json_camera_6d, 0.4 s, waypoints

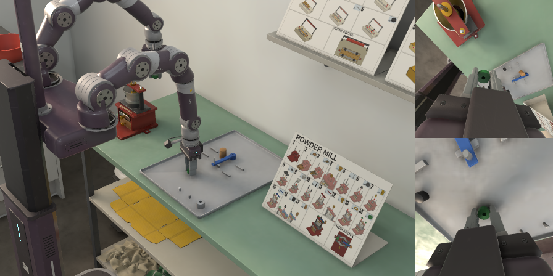R -65 124 2506, -1 85 53, 41 48 -77, 28. L -209 -256 2579, -1 85 52, 100 5 -8, 27. Base. Camera 2276, 0 -85 -52
{"right": {"position": [-0.065, 0.124, 2.506], "rotation": [0.910, -0.214, 0.355, 0.415, 0.483, -0.772], "gripper": 0.028}, "left": {"position": [-0.209, -0.256, 2.579], "rotation": [0.093, -0.520, 0.849, 0.996, 0.054, -0.076], "gripper": 0.027}, "base": [0.000, 0.000, 0.000]}

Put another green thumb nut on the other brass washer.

{"right": {"position": [-0.065, 0.114, 2.500], "rotation": [0.910, -0.215, 0.355, 0.415, 0.483, -0.771], "gripper": 0.001}, "left": {"position": [-0.209, -0.255, 2.580], "rotation": [0.093, -0.520, 0.849, 0.996, 0.054, -0.076], "gripper": 0.017}, "base": [0.000, 0.000, 0.000]}
